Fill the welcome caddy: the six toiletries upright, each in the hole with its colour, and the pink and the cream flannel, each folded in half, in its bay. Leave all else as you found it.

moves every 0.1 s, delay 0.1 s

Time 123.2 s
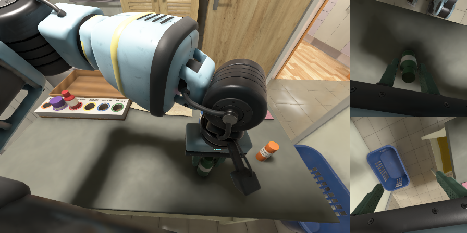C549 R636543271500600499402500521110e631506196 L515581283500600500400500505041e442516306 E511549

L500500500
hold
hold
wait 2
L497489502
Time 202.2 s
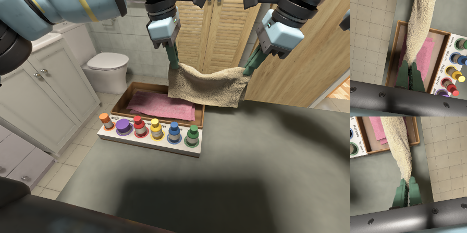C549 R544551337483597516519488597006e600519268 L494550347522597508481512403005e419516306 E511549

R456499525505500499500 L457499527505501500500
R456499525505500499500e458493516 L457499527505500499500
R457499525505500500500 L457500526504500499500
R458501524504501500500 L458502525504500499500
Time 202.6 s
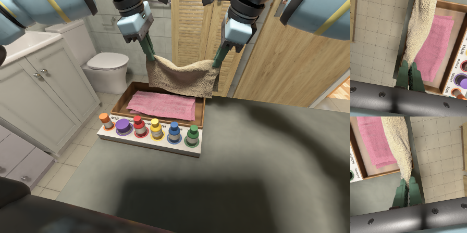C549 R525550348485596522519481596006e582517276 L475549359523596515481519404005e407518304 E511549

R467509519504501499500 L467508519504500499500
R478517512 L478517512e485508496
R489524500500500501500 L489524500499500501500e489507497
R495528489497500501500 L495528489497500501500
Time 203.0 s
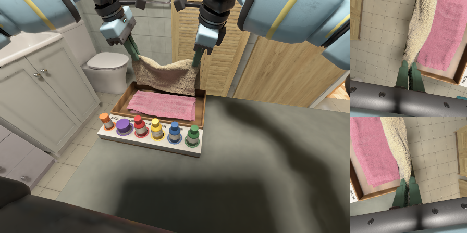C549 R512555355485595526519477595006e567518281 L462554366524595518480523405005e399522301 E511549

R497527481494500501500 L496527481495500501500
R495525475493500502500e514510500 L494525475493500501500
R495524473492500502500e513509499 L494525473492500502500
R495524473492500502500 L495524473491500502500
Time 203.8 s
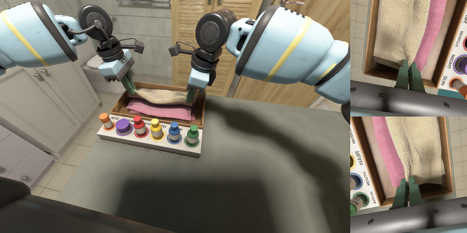C549 R507578334481598507520497598006e577530281 L457577345520598499480503402005e388531297 E511549

R496518480498500501500 L496518479
R497514484 L497513484499500500500
R498507491 L498506492
L499502498499500500500
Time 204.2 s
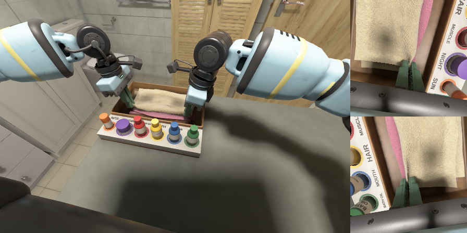C549 R506585326480598505520499598006e581534280 L456584337519598496480500402005e383534294 E511549

hold
hold
R500500500499500500519 L500500500500500500519
hold
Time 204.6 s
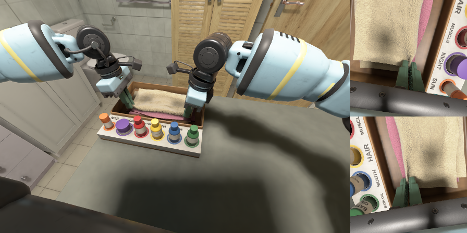C549 R506585326480598504520500598006e581535280 L456584337519598496480500402005e382534294 E511549

hold
hold
hold
hold
R500489500e500490499 L500489500
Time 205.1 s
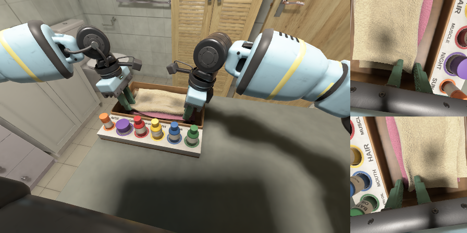C549 R506585326480598504520500598025e581535280 L455584337519598496480500402024e382534294 E511549

R500477500 L500478500
R501467498 L499467499
R503461495500500500540 L496461497500500500540
R506457490501500500540 L491457493500501500540
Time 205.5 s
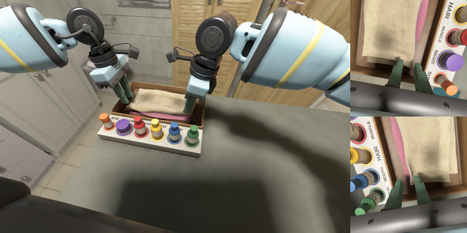C549 R506574325480598504520500598025e580530280 L455573337519598496480500402024e383531294 E511549

R509459484500499500540 L485459489499501500540e492484491
R511464480500499500528 L482463487500500500529e489484488
R511469480 L482469486
R509478484e509484492 L486478489
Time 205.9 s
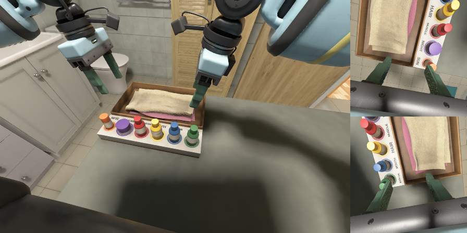C549 R510557318480598505520499598071e585521277 L448556332519598496480500402071e379524290 E511549

R506485490e506488494 L490485493
R503493495e502496498 L495493496
hold
hold
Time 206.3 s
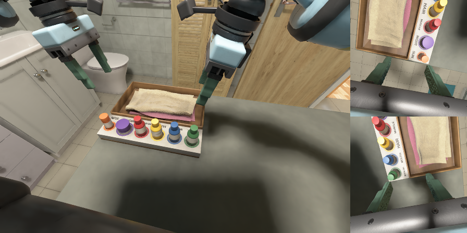C549 R512551314480598504520500598071e588516274 L445550329519598496480500402071e376522287 E511549

hold
hold
hold
hold
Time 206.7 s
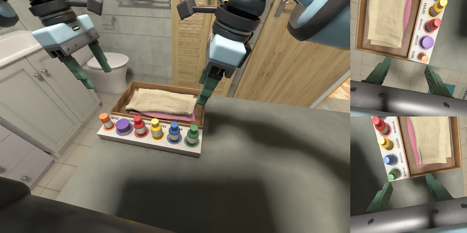C549 R512551314480598504520500598071e588516274 L445550329519598496480500402071e376522287 E511549

hold
hold
hold
hold
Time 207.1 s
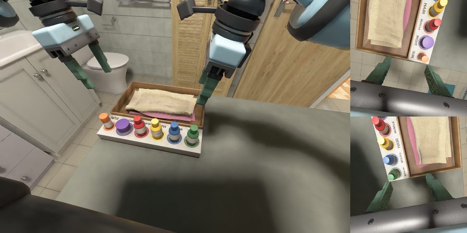C549 R512551314480598504520500598071e588516274 L445550329519598496480500402071e376522287 E511549

done
